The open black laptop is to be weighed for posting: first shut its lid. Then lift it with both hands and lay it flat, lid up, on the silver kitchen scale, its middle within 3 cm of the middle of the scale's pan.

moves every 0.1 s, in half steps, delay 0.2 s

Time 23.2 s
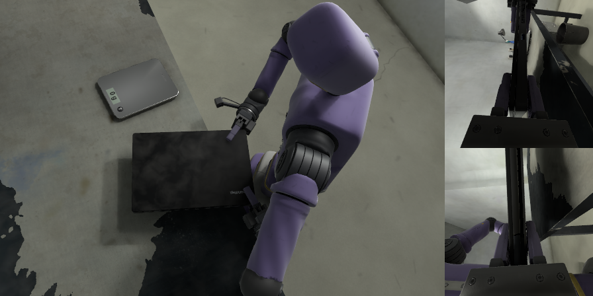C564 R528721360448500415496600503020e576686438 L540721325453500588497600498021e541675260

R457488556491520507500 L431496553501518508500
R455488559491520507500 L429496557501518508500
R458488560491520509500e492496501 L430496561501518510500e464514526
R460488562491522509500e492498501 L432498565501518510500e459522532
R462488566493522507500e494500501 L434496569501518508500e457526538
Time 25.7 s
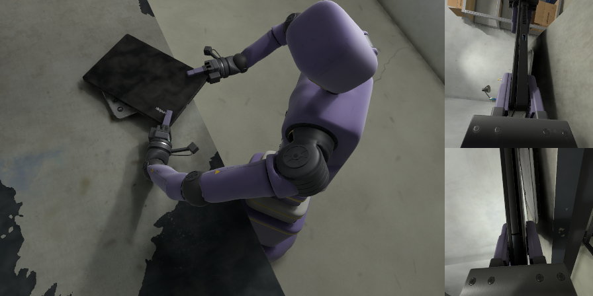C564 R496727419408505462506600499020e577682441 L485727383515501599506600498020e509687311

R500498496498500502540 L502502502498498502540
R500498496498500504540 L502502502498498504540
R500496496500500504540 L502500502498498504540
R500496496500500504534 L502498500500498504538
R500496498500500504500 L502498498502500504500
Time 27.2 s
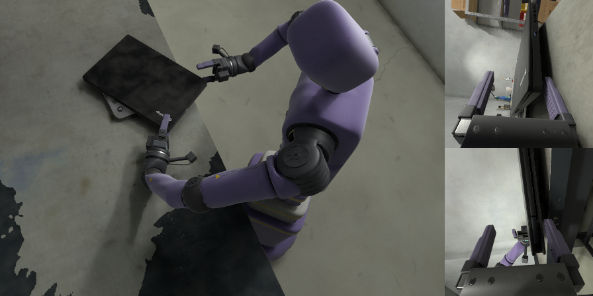C564 R504727423407502462502600499068e580681442 L483727375514500599502600500067e509687307

R539434512 L498436462
R529440507 L501440474
R517458504 L502460484e492470481
R506478501 L501480492
hold
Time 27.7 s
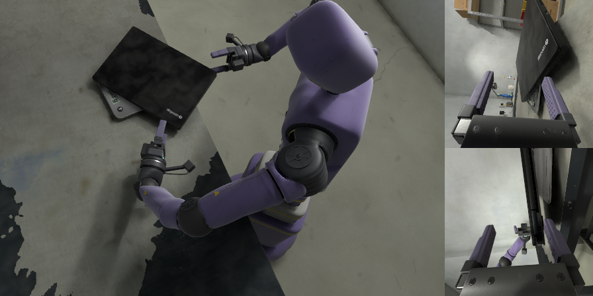C564 R513716426407503462503600500068e592670447 L482716365514501599502600499068e508677292

hold
R502494498
hold
hold
L502496498
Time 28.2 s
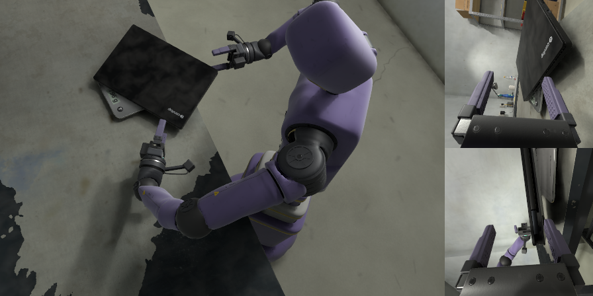C564 R514714427408502462503600500068e593668447 L482714364514501599502600499068e507675291

L502496496
hold
L504498498
hold
hold
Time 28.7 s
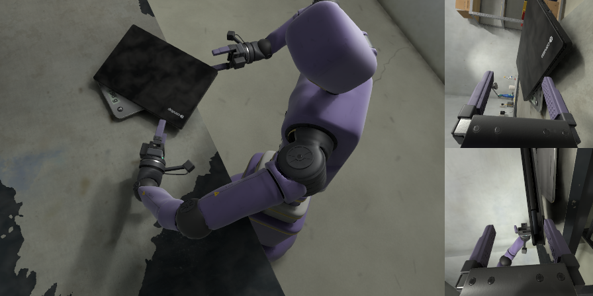C564 R514714427408502462503600500068e593668447 L482714364514501599502600499068e507675290

R500498498
R496500496
R489504495
R485510493500500504500
R483514494
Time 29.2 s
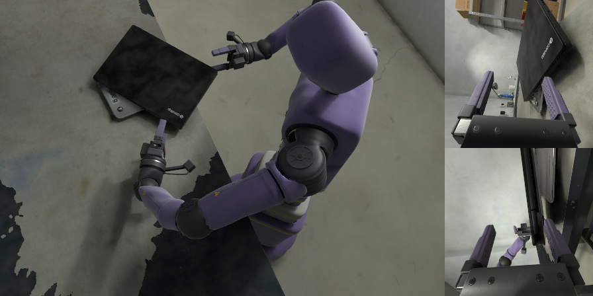C564 R514714426408503462503600500068e593669447 L482714364514501599502600499068e507675290

R481518494
R481522494498500502500
R483524494
R487522493500500502500
R489520495
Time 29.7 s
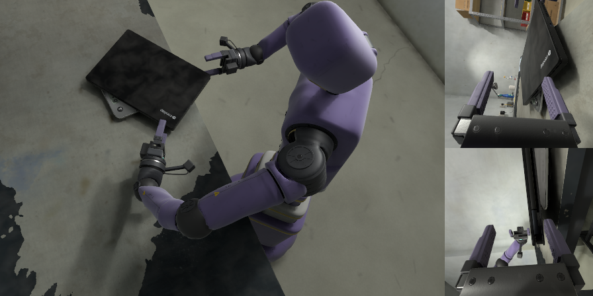C564 R508721425408501462501600500068e587675446 L482714364514501599502600499068e507675290

R492516497
R496510496
R498506496
hold
R500500498500502502500
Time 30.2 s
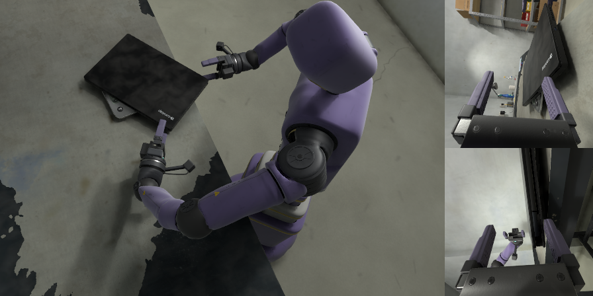C564 R507726425408501461501600500068e583680443 L482714364514501599502600499068e507675290

hold
hold
hold
hold
hold
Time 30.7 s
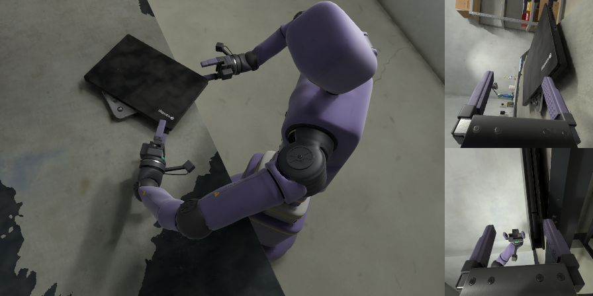C564 R506726425407500462500600500068e583681443 L482714364514501599502600499068e507675290

R504498498
hold
hold
hold
R510500503 L501496488
R525500508 L497492474
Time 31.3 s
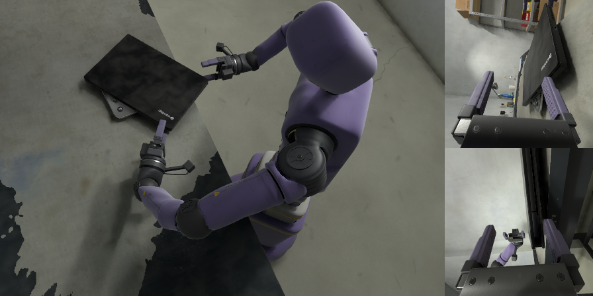C564 R506726425407500462500600500068e583681443 L482714364514501599502600499068e507675290

R541500512 L497488464
R556500519e517486506 L496488458
R563500524 L496490462
R560500522 L497492470
R542500514 L500494484
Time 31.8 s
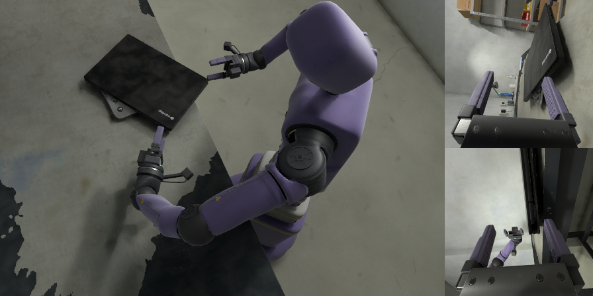C564 R515727428407500462500600500068e587678444 L481712357514501599502600499068e508673286

R519498506
hold
hold
hold
L502498498
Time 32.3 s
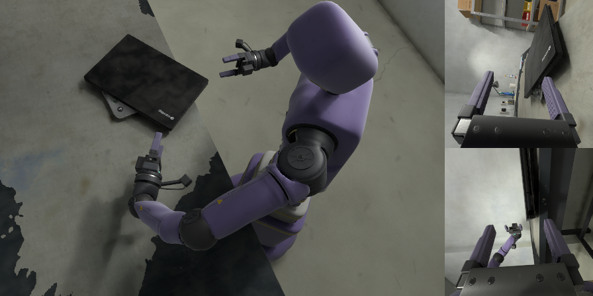C564 R524727432407500462500600500068e591676445 L480711353514501599502600499068e509672285

hold
hold
hold
hold
hold
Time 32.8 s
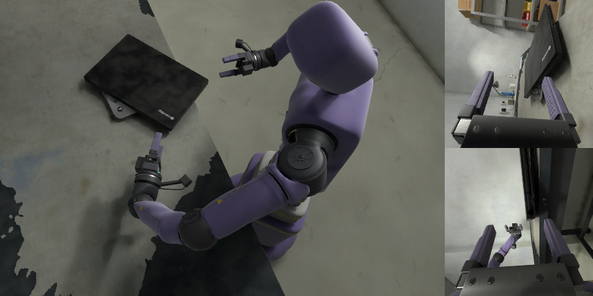C564 R524727432407500462500600500068e591676445 L480711353514501599502600499068e509672285

hold
hold
hold
hold
hold
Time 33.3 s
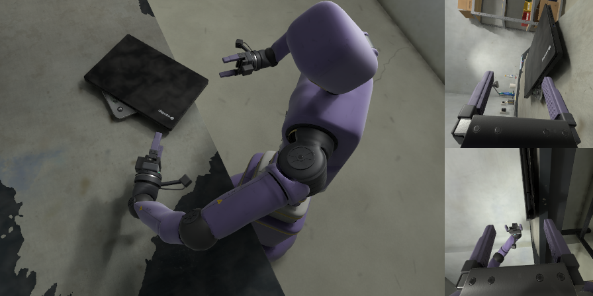C564 R524727432407500462500600500068e591676445 L480711353514501599502600499068e509672285

done
